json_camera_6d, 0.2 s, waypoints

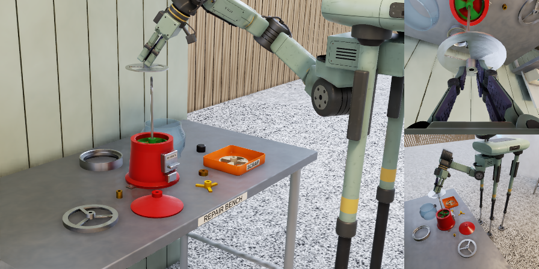R -159 -227 1574, -58 73 37, -24 29 -93, 20. Base. Camera 645, 2 -95 -30
{"arm": {"position": [-0.159, -0.227, 1.574], "rotation": [0.780, 0.626, -0.006, -0.238, 0.287, -0.928], "gripper": 0.020}, "base": [0.000, 0.000, 0.000]}

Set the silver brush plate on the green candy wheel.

{"arm": {"position": [-0.148, -0.213, 1.585], "rotation": [0.787, 0.617, 0.005, -0.220, 0.288, -0.932], "gripper": 0.001}, "base": [0.000, 0.000, 0.000]}
